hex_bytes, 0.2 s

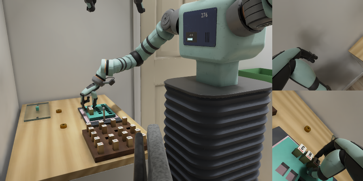R -220 321 924, 0 100 0, -93 0 -37, 16, tips 13 19 104, 13 58 105, 5 39 54. L -35 -51 426, 0 100 0, 92 0 40, 81, tips 13 10 103, 18 -89 104, 3 -90 105. Base. Camera 350, 0 25 97, 100 1 0

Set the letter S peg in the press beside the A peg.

7FD7FE7F6800800800CB77FF80F8008008008008007E8838800800800800800800000800800800800800800800800800800800800
